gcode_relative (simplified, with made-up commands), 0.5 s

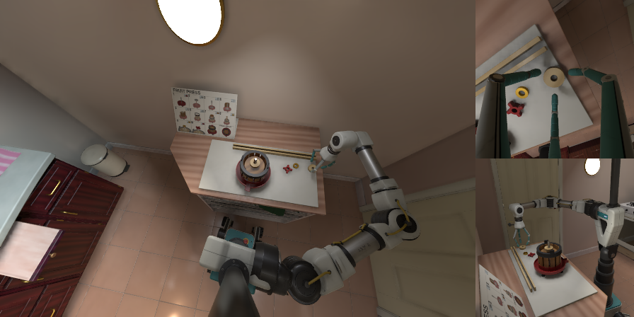R 606 -336 54, -1 0 -100, -81 -59 0, 67, tips 0 -40 199, 34 20 199, -35 20 199. Base. Camera 103 8 946, 43 13 -90, 28 -96 -1

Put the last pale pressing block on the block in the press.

G91 G1 X-0.2 Y2.5 Z-21.1 A-0.3 B-0.6 C0.0 S66.9
M100 (thumb) 0.0 1.1 0.0
M100 (index) -1.2 -0.6 0.0
M100 (middle) 1.1 -0.6 0.0
